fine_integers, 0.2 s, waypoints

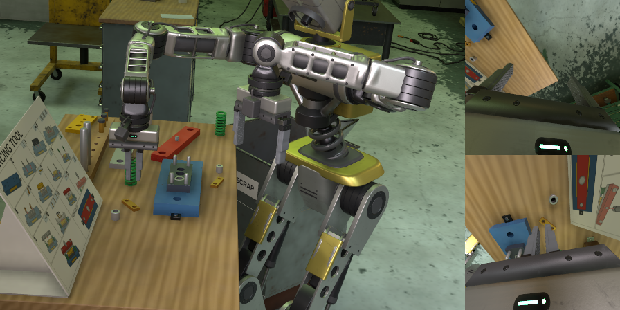R 520 -128 103, 0 0 -100, 72 -69 0, 12. L 446 195 265, 0 0 -100, 0 100 0, 110. Base. Camera 1494 1148 833, -66 -65 -38, -72 69 7
52010,-12843,10264,-28861,-12388,37,1166,44641,19460,26492,31,-31414,-1,11000,0,0,0

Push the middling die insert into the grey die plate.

56274,-12704,7865,-28903,-12411,-72,3766,44641,19455,26467,28,-31410,11,11000,-2,0,0
